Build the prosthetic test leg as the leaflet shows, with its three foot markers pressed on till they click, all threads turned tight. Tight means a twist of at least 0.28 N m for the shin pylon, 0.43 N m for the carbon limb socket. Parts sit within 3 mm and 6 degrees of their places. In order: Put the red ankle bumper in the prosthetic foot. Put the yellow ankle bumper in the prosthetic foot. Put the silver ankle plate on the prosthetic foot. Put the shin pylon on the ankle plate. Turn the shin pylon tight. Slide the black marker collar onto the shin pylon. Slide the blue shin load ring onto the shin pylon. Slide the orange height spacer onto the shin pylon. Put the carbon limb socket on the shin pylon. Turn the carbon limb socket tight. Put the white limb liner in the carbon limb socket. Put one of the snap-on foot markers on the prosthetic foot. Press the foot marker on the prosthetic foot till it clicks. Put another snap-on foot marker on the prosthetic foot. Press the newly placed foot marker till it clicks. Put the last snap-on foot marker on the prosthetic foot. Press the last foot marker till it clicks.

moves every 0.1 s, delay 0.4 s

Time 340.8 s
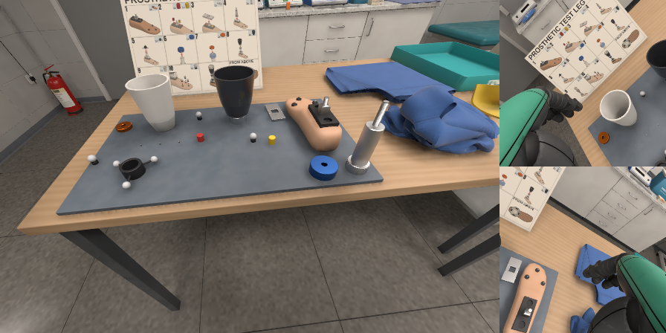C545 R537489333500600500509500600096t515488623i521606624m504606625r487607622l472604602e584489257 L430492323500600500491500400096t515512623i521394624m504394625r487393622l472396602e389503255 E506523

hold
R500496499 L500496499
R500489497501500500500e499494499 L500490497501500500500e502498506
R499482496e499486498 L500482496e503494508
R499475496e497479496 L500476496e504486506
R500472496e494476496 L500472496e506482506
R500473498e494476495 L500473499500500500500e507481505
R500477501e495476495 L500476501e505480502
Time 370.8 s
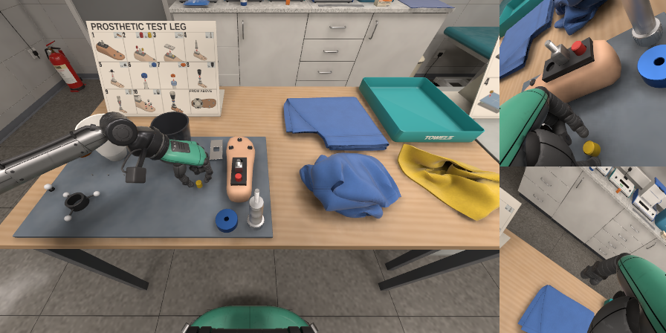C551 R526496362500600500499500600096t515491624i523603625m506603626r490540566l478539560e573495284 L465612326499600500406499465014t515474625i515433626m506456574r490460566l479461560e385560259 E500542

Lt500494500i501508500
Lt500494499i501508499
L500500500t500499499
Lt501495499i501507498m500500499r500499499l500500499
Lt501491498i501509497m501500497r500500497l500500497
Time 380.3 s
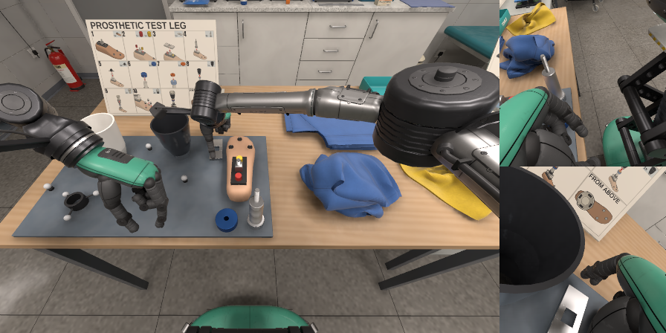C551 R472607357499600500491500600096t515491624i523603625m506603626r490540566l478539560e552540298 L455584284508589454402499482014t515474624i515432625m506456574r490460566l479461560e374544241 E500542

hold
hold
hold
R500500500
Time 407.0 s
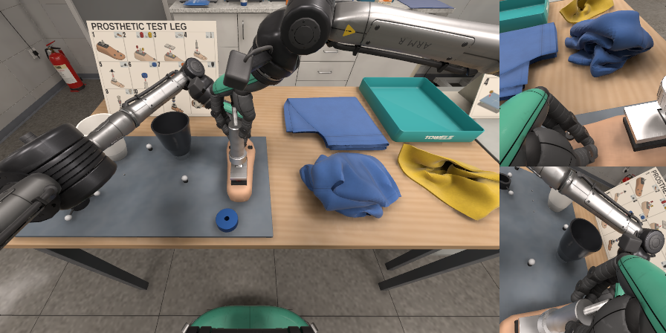C551 R493567325502600501418501558021t516529624i524563625m506567625r490543556l478542551e593528288 L492604350508589455402499482000t518460624i518449625m506455565r490458557l478458552e435558294 E500542

hold
R501502501 Lt498493498
R501504501
R501505501 Li500504499
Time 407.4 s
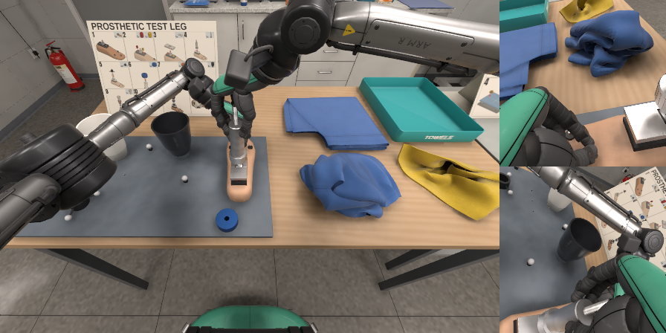C551 R493567326502600501418501558021t516529624i524563625m506567625r490543556l478542551e593528288 L492604350508589455402499482000t518460623i518449625m506455565r490458557l478458552e435558294 E500542

R501504501 Lt498494498
R501504501
R501504501
R501504501
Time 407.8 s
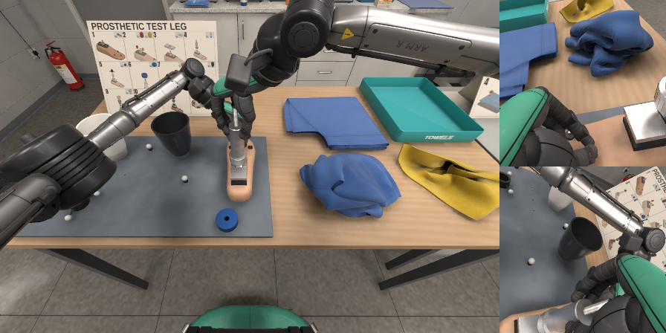C551 R493568326502600501418501558021t516529624i524563625m506567625r490543556l478542551e593528288 L492604350508589455402499482000t518460623i518449625m506455565r490458557l478458552e435558294 E500542

R501504500
R500505500
R500504501 Li501503499
R501500501
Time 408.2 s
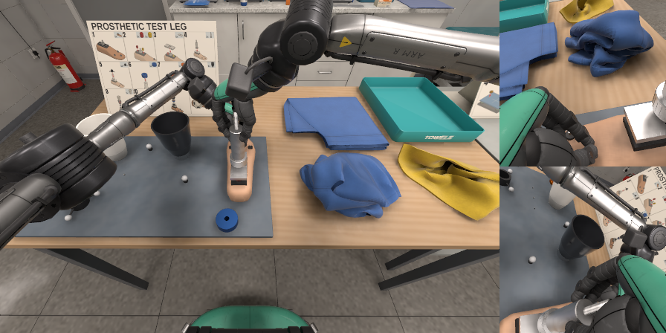C551 R493570326502600501418501558021t516529624i524563625m506567625r490543556l478542551e594529288 L492604350508589455402499482000t518460623i518449625m506455565r490458557l478458552e435558294 E500542

hold
R500500501
hold
hold
hold
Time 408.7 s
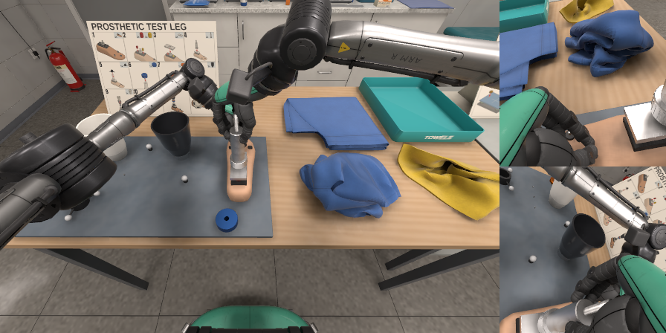C551 R493571326502600501418501558021t516529624i524563625m506566625r490543556l478542551e594530288 L492604351508589455402499482000t518460623i519449625m506455565r490458557l478458552e435558294 E500542

R500501500500516499500
R500502500500533499500
R500502501500540500500
R500502501500540500500
R501502500500540499500 Lt498494498
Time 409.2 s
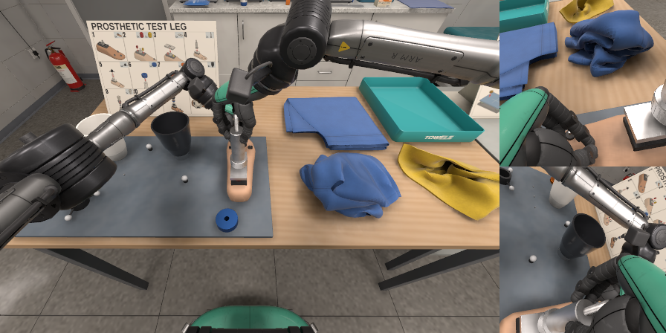C551 R493571326502600501420501560021t516529624i524563625m506566625r490543556l478542551e594530288 L492604350508589455402499482000t518460623i519449625m506455565r490458557l478458552e435558294 E500542

R501502500500540499500 Lt498493498i500504498
R501502500500540499500 Li499505498
R501502500500540499500 Lt497492498
R501502500499540499500e462487507 Lt497491498i500506498
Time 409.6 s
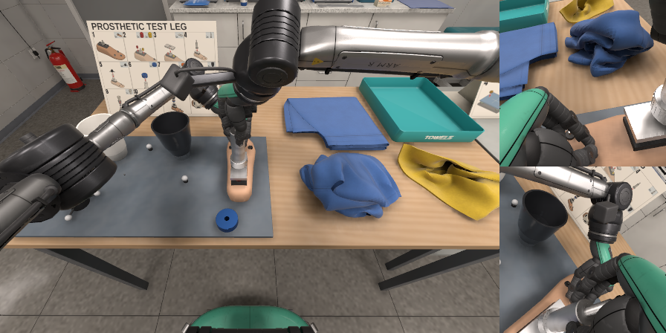C551 R493571326502600500465501594021t515529624i524563625m506567625r490543556l478542551e587526291 L492604350508589455402499482000t518460623i519449625m506455565r490458557l478458552e435558294 E500542

R501502499499540499500e461471501
R501502499499540499500e460464496 Li501507498e499505497
R501502499500541499500e460468493 Lt497491498
R502502498500541499500e463476492 Lt497490498
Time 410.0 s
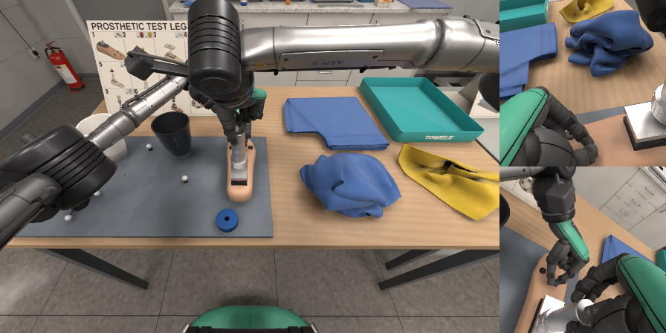C551 R493571326501600499523501597021t515529624i524563625m506567625r490543556l478542551e574523295 L492604350508589454402500482000t518460623i517449625m506455565r490458557l478458552e435558294 E500542

R501502498499535500500t501518494i498490497m500488495e468482492
R501501499500511500500t500506498i499496499m500496498 Li500508497
R502500499501484500500t499499500i499500500m500501500 Lt497491497
R502500499501463501500t499499500i500501500 Li501508497
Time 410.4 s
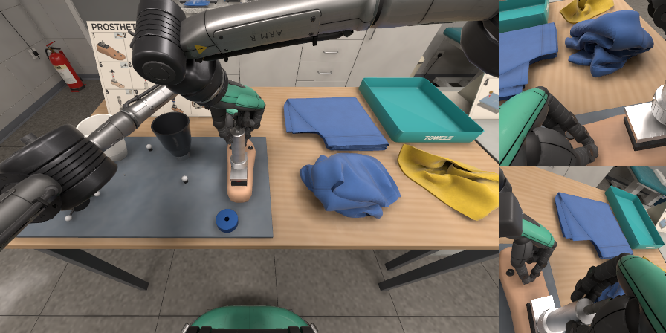C551 R493572326501600499574500568021t516530624i525564625m506567625r490543556l478542551e558510294 L492604351508589454402500482000t518460624i518449626m506455565r490458557l478458552e435559294 E500542

R502500500500451501500t498499500i500501500m500502500
R501500500499445500500t499498500i500501500m500502500e547494492 Lt498492497i502507498
R501500500500444500500t499496500i500503500m500504500
R501500501500445501500i500503499
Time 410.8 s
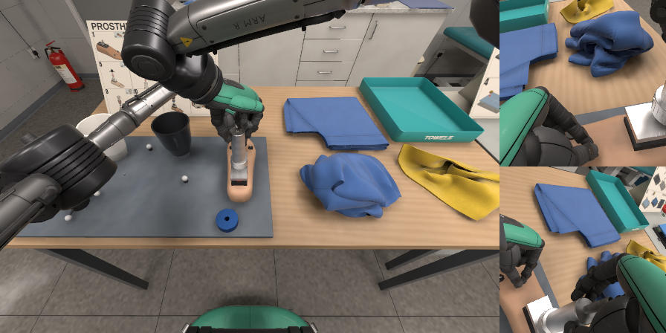C551 R493571326500600500576500565025t517528624i524566626m507568625r490543556l478542551e553504292 L492604350508589455402500482000t518459625i517448626m506455565r490458557l478458552e435558294 E500542

R501500501499445501500i500503500m500501500r500499502l500499502 Li500507497
R501500501500447501500m500498500r500497504 Lt498493497i500506498
R501500501500449501500t499502500i499499500m500499500r500498509l501497508e534518491 L501510497t497494497i500504498
R501500501500456501500t499505500i499494500m500496500r500499508l501498507 Lt497497498i500500499m500501503r500501503l501501502
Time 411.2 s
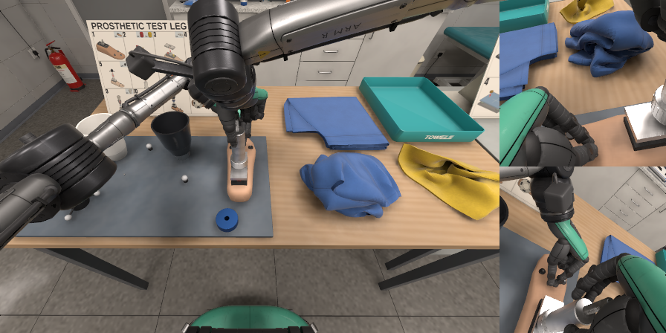C551 R493571326501600500506500600031t516524624i525568626m507572625r490543556l478542551e571502289 L492603350508589455402500482000t518459625i518448626m506455565r490458557l478458552e435558294 E500542

R501500502500466501500m500496500 Lt498494498i501502499
R501500502500480501500t500504500i500496500m500495500 Lt498493498i501503499
R501500502500492501500t500501500i500499500m500498500 Lt498493497i501503498m500500499r500499500
Rt500509498i499496499m499498499r500500499l500500499 Li500502498r500499499l500500499
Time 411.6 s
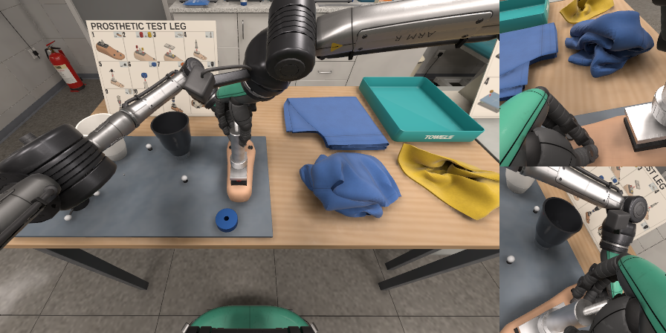C551 R493571326501600500435501576031t515524624i524569625m507571625r490540563l478539557e589509286 L492604350508589455402500482000t518460624i517450625m506456565r490458557l478459552e434558294 E500542

Rt500518495i499492498m499494498r500500497l501500497
Rt500515496i499493498m500495498 Lm500499499r500500498
R500500502500509500500t500515496i499493498m500495498r500500497l501501497 Lt498494498m500499499l500499499
R500500502500521500500t500516495i499493498r500500497 L501510498m500499499r500499499
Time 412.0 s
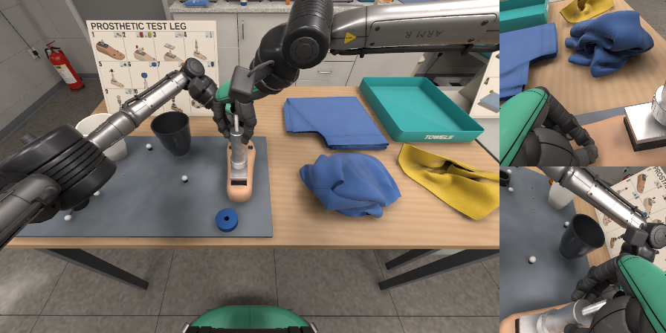C551 R493571326500600500418500558026t516526625i524565626m507567625r490540566l479539559e593514285 L492604350508589455402500482000t518460624i518450625m506456567r490458560l479460554e434559294 E500542

R500501501500535500500t500517495i499492498m500494498l500500498 Li501501499m500500499
R501501501500546500500t501516495i499493498r500500497l500500498 Lt498494498i501501499
R501501502500552500500t501515496l500500498 Lr500500499
R500501502500555499500t502514496r500501497l500501498 Lt498495498i500501499
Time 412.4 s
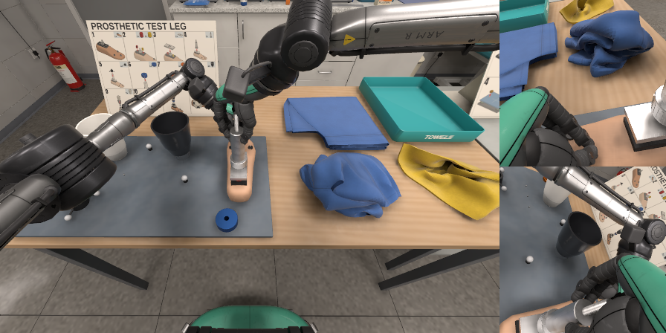C551 R493571326500600500424500565023t515527624i524564625m506567625r490540562l479540556e593513285 L492604350508589455402500482000t518461623i518450625m506455565r490458558l478459553e434559294 E500542

R500501502500555499500 Li500500499
R501501501500555500500m499494498r500501498l500501498 L500510498i500500499
R501501501500555500500t502514496r500501498 Lt497496498i500500499
R501501500499555499500l500501499 Lt497495499i500501499
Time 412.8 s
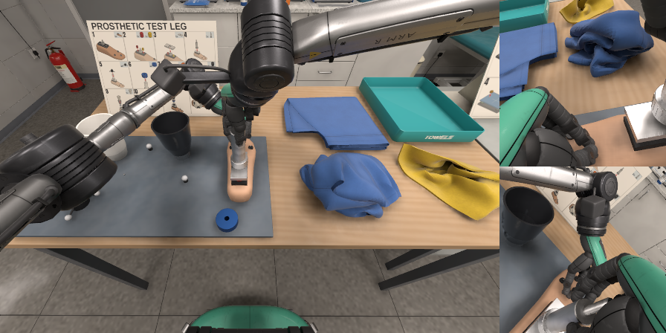C551 R493571326500600500482500598023t515528624i524564625m507567625r490540559l479540553e583506287 L492604350508589455402500482000t518460623i518450625m506456565r490457557l478459553e435559294 E500542

R501501500499547499500r500501499 Lt497493499i500502499
R501500500500536499500t501512497i499494498 Lt497492499i500503498
R501500499500513500500t500505499i499497499m500497499 L501510497i500504498
R501501499499488500500t500499500i500499500m500501500 L501510497t496491498i500505498
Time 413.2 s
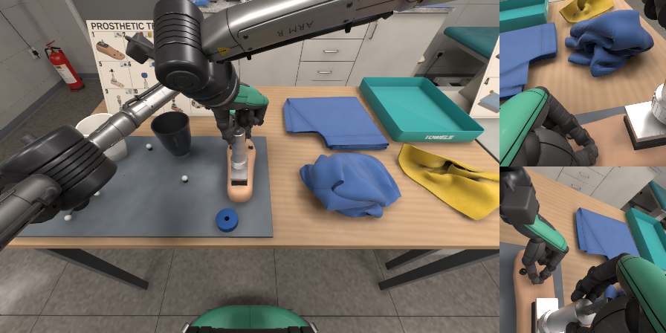C551 R493571326499600500560500580023t515528624i524564625m506567625r490541557l478541551e563503291 L492604350508589455402500482000t519461622i518450625m506456565r490458557l478459552e435559294 E500542

R501500500499467500500i500501500r500499500
R501500500499453501500t499498500i500501500m500502500e535489494 Lt497491498
R501500501500446501500t499498500i500501500m500502500 Li501506498
R501500501500444501500t499497500i500502500m500503500 L501510497t497491498i501505498
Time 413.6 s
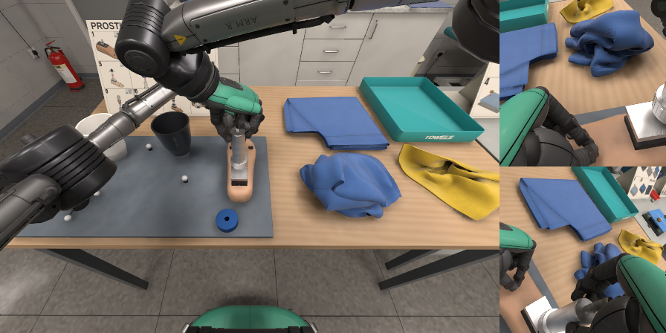C551 R493571326500600500585500553024t516528624i524565625m506568625r490542556l478542551e551506292 L492604350508589455402500482000t519460623i518450625m506456565r490458557l478459552e435559294 E500542

R500500501500444501500m500501500 Lt497493498i501504498m500500501r500500501l501501500
R500500500500444501500i500503500r500499502l500499501 Lt497494499i500503499m500500502r500501502l501501501
R501500500500445501500t500499500i499502500r500499506l501497503 Lt497495498i500502499m500501504r500501503l501501503
R501500501500447501500r500499505l501498505 Lt497496498i500501499m500501504r500501503
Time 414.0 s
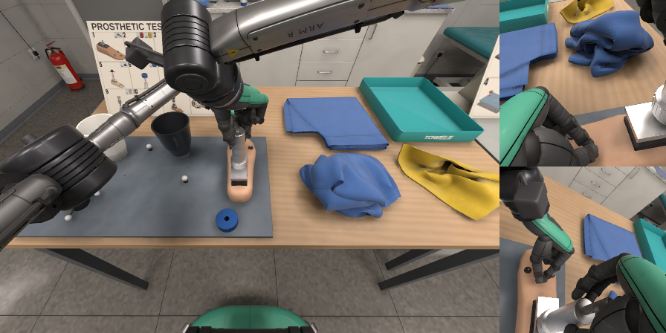C551 R493571326501600500533500594028t516525624i524567626m506570625r490541556l478542551e565503291 L492604351508589455402500482000t519460624i517450625m506456565r490458557l478459552e435559294 E500542

R501499501500453501500t500505500i499494499m500496500r500500507l501499507 Lr500501503l500501503
R500499502500462502500t500505500 Lt497494498i500504499l500500501
R500499502501481502500i500495500m500496500e508505497 Lt497492498i501505498m500499498r500499499l500500499
R501500502501506501500t500505499i500499500 Lt497493498i501504498m500500497r500499497l501499498
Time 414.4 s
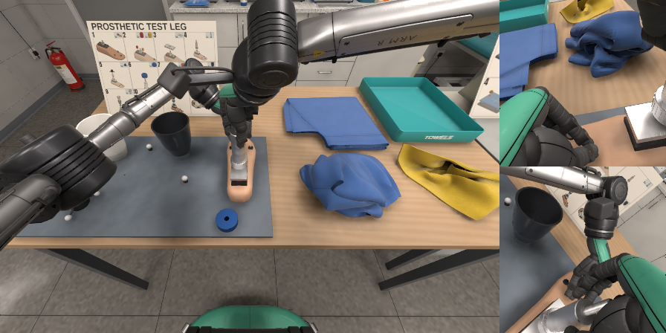C551 R493572326501600499455501589032t515523624i524570626m506571625r490540560l479540553e585508287 L492604350508589455402500482000t518460624i517449625m506456568r490459560l479460554e434559294 E500542

R501500501500528500500t501518495i499494498m500493497r500501498l500500499e491491502 Lm500500497l501499498
R500501501500543500500t502529490i498488496m499488495r500500497l500500497 Lm500500497r500499497l500499498
R500500502500550500500t503523492i499490496m499489495 Li501506498m500499498
R500500502501553500500t504525491i499488496m500487495r500500497l501500497 Lt498493498i501507498l500500499
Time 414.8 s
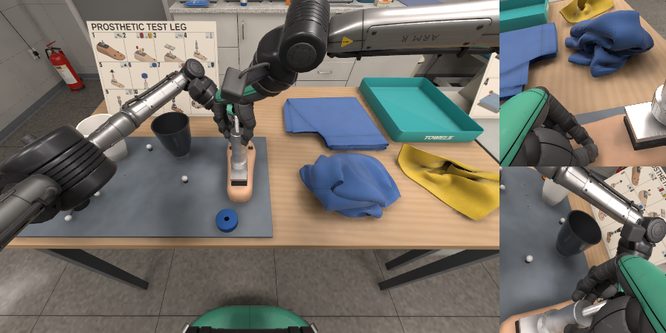C551 R493572326501600500423501564026t516525625i524565625m506567625r490540566l479539559e592514286 L492604350508589455402500482000t518459624i517449626m506456568r490459561l478460555e434559294 E500542

R501500502501555499500t504523492m500488496r500500497 Lt497492498
R501500501500555499500i498489497l501501498
R500500501500555499500t503521493i498490497m499489496r499500497l500500498e448494508 Li500508497
R500500501500555499500t503519494i498491497m500490496l500500498 Lt497492498
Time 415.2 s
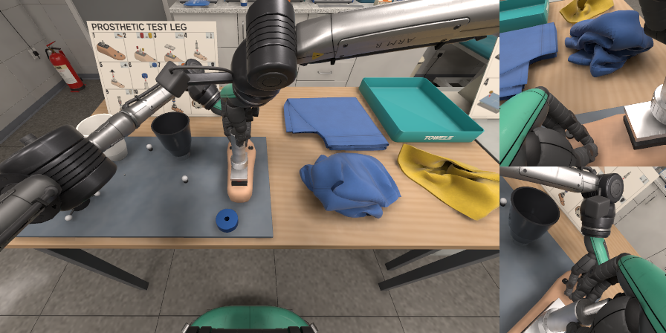C551 R493572326500600499476501597022t515529624i524564625m506566624r491540563l479539556e585509288 L492604350508589455402500482000t519459623i517448625m506456565r490458558l478459553e435559294 E500542

R501500500500550499500t503517495m500491497r500501497l500500498
R501500500500540499500t503516496i498491498r500501498l500501498e468503501
R500500500499522499500t501509498i499495499m500495498r500500499l500500499 Li502509497
R500500500499496500500t499501500i500499500m500499500r500499501l500500501 Lt497491498
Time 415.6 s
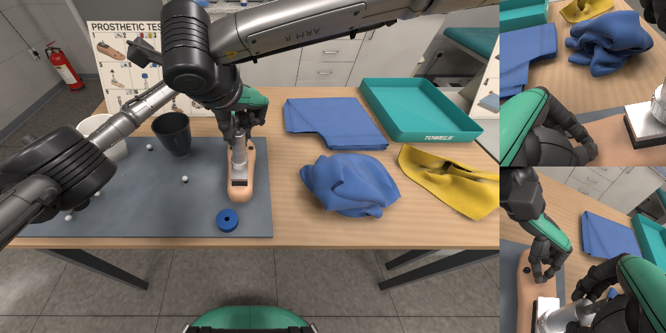C551 R493572326500600500555500584022t515529624i524564625m506567625r490540559l479540554e565505292 L492604350508589455402500482000t519458624i517448626m506455565r490458558l478459553e435559294 E500542

R501500500499473501500t499499500i500500499m500501500
R501500500500456501500t499498500i500501500m500501500 L502509497
R501500500500448500500t499498500i500501500m500502500e541491493 Lt497492497i501509497
R500500501500445500500t500498500i500502500m500502500
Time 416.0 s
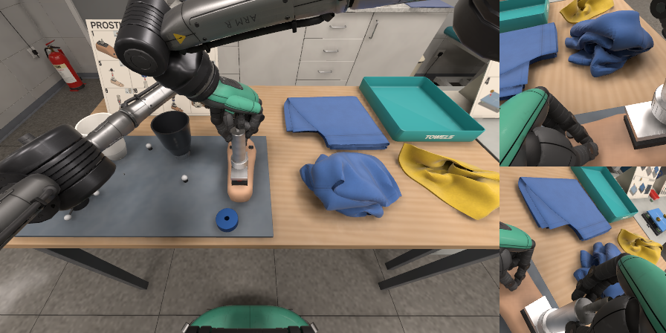C551 R493571326501600500586500551023t516528624i524565625m506568625r490540557l479540552e551506292 L492603350508589454402500482000t519458624i517448626m506455565r490458558l478459553e434559294 E500542

R500500501500445501500t500498500i500502500m500502500 Lt497493497i501509497
R501501501499445501500t500497500i500502500m500501500r500500502l500500502
R502500501500446501500i500502500l500500503 L502510498i501508497
R502500501500448501500r500501504l500500503 Lt497493497
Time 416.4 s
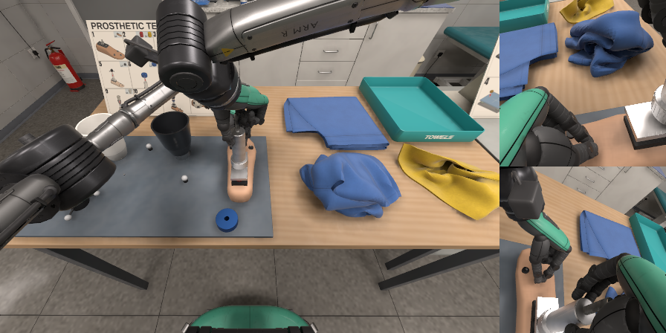C551 R493571326501600500538500593028t515526624i524567625m506569625r490540558l478540553e564503291 L492604350508589455402500482000t519458625i517447626m506455565r490458558l478459553e434559294 E500542

R501500501500452501500t500505500i500496500m500496500r500500506l501499505 Lt497493497
R500500502500460501500m500495500 Lt497493497
R501500503500475501500t500505500i500496500m500495500e510508497 Li501507498
R501500502500499501500t500505499i499499500m500498499 Lt497494497i501506498
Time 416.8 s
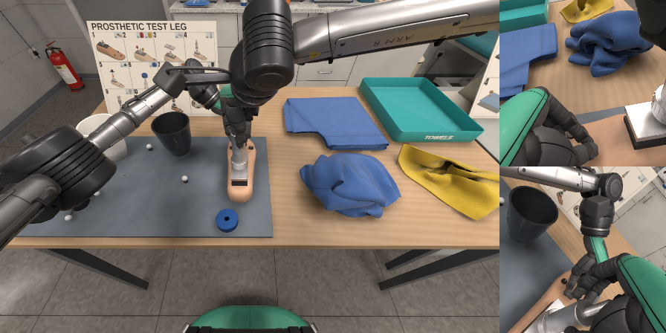C551 R493571326501600500459501591032t515523624i524570625m506571625r490540560l478540555e584508287 L492604350508589455402500482000t519458624i517448626m506455565r490458558l478459553e434559294 E500542

R501500502499522501500t500516495i499495498m500494497r500501498l500501498e494493501
R500501502499539500500t501524492i498491497m500491496r500500497l500500497 Lt497493498
R500501502500549500500t502524492i499491497m499489496r500500497l501500497 Li500507497
R500500502501554500500t502524492i499490497m499487495r500500497l501500497 Lt497492498
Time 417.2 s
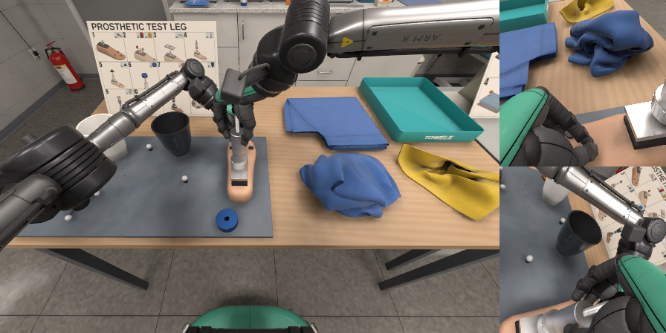C551 R493571326501600500422501563026t517525625i524566625m506566626r490540566l479539560e592514285 L492604350508589455402500482000t519458624i517448626m506455565r490458558l478459553e434559294 E500542

R500500502501555499500r500500497 Lt497492498i501508498
R501500502500556499500r500500497l500500498 Lt497492498
R501500502500556499500t503522493i498491498m500488496r500500497l500500498 Lt497492498
R501500501500555499500t503520494i498492498m500489496l500500498 Lt497492498
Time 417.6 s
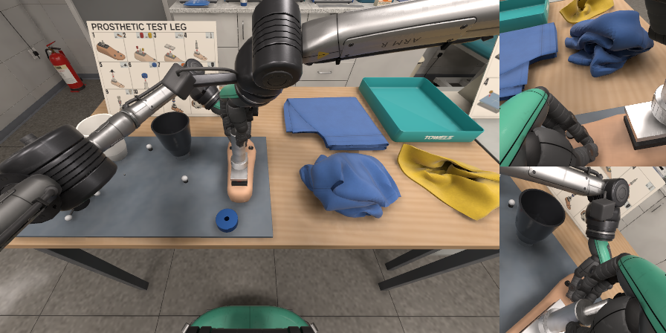C551 R493572326500600499470501596022t515529624i524564624m506567625r491540563l479539557e586509287 L492604350508589455402500482000t519459624i517448625m506455565r490458558l478459553e435559294 E500542

R501500500500553499500t503519494r499501498l500501498 Li501509497
R500501500500544499500t502517495i499493498m499490496e463503502 Lt497491498
R500500500499528499500t501512497i499495499m499493498
R500500500499503500500t500503499i500498499m500498499r501500500l500499500e495496498 Lt496492497
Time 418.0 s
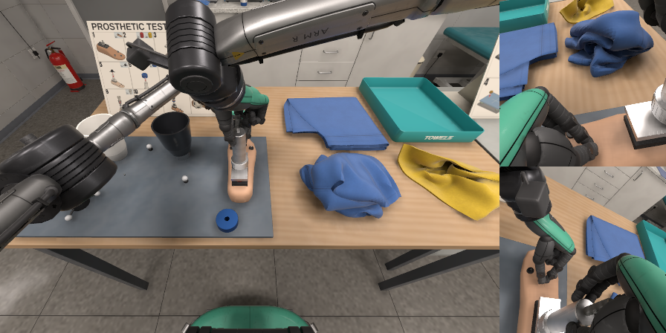C551 R493572326500600500549500587022t515528624i524564625m506567625r491540559l479539554e566505292 L492604350508589455402500482000t519458624i517448626m506455565r490458558l478459553e435559294 E500542

R501501500499480500500t500499500i500500499m501500500r501499501l500499501 Lt496494498i501507498m500500501r500500501l500500501
R501500500500461500500t499498500i500501500m501501500 Lm500501503r500501502
R500500500500449501500t499498500i500501500m500502500 Lt496494498l501501502
R500500501499445501500t499498500i500502500m500502500
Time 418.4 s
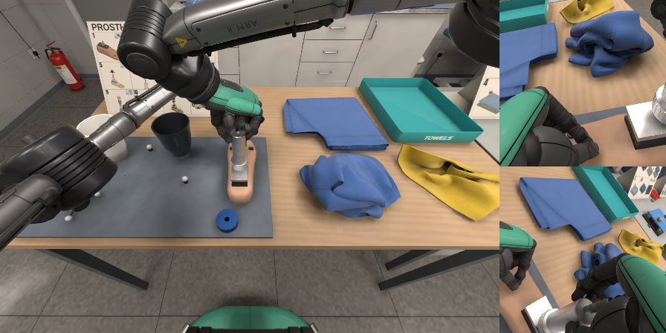C551 R493572326500600500587500550023t516529624i524565625m506567625r490541558l479540552e551507293 L492604350508589455402500482000t520458625i516448626m506455565r490458558l478459553e435559294 E500542

R501500501499445500500t500497500i500503500m500503500 Li501506498r500500501
R501500501500445500500t500497500m500502500r500500501l501500501e551509490 Lt497494497
R501500501500446501500m500500499r500500502l501500502
R501501501500447501500t499499500i500501500m500499500r499500503l500500503 Lt497495498i501504499
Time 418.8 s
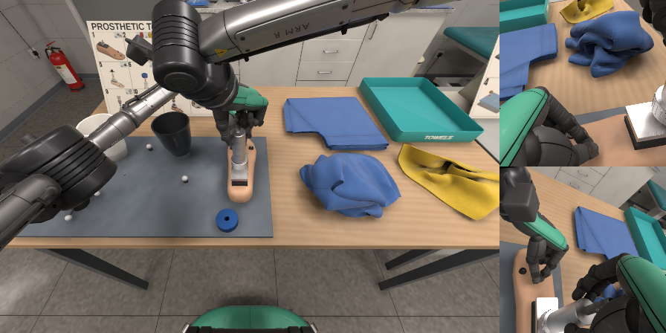C551 R493572326500600500543500590027t516526624i524567625m506570625r491540559l478539553e562503291 L492604350508589455402500482000t519458625i516448626m506456567r490459560l479460554e435559294 E500542

R501500501500450502500t499502500i500499500m500498500r499501506l500500506e534518490 Lt497493497i501506498
R501500501499458502500t499505500i500496500m500496500 Lm500500499r500500499l500499499
R500500502500467501500m500495500l500500503 Lm500499498r499499498l500499498
R500500503500481501500t500499500i500496500m500495500r500500501 Lt497494498i501506498
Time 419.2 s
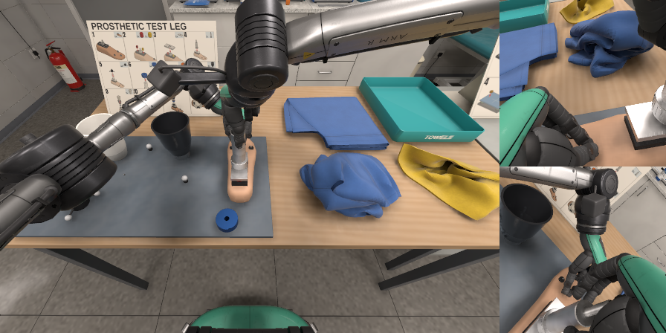C551 R493571326501600499465501594032t516523624i524570625m506571625r491540560l479539555e582507288 L492604350508589455402500482000t519459624i517449626m506456568r490459560l479460555e434559294 E500542

R501500503t500507498i499499499m500498499l500500499 Lt497493498m500499498r500499498
R501500502499499501500t500519495i499494498m499494497r500500498l500500497 L501510498i501507498l500500499
Rt502530490i498489497m499489495r500500497l501500497 Lt497492498m500500499
Rt502532488i498488496m499487494r500500497 Li502508497
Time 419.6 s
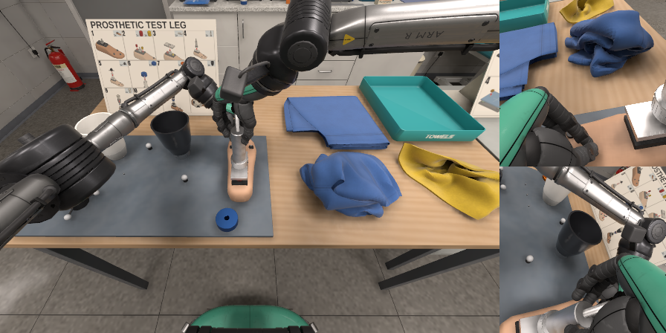C551 R493571325501600500420501560027t516525625i524566625m507566625r490541566l479539560e593513285 L492603350508589455402500482000t519458624i517448626m506456566r490458559l479459553e434559294 E500542

R500500503500502500500i498488496m500486494r500500497l501501498
R501500502500511500500t501529490r500500497l501500498 Li501508497
R502500501500522500500t501526491i499490497m500488495r500500497l500500498 Lt497492498
R502501501500536500500t500523493i499491498m499490497r500500497l500500498 Lt496492498i501509497
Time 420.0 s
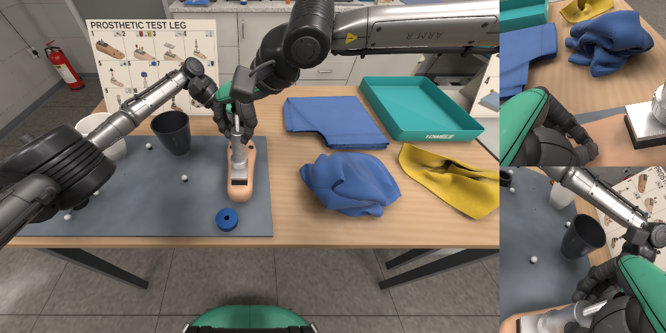C551 R493571325500600500418500558022t517528624i523563624m506565624r490540563l479539557e593515285 L492603350508589455402500482000t519458624i517448626m506455565r490457557l478459552e434559294 E500542

R501501501500547499500t500519494i499493498m499492497l500500498 Lt496491498
R501501501500553499500t500515495i499494498m500492497r500501497l500501498 Lt496492497
R501501501500555500500t500513496m500493497l500501498 Lt496493497i501509497
R502501501500555500500t500512497m500491497
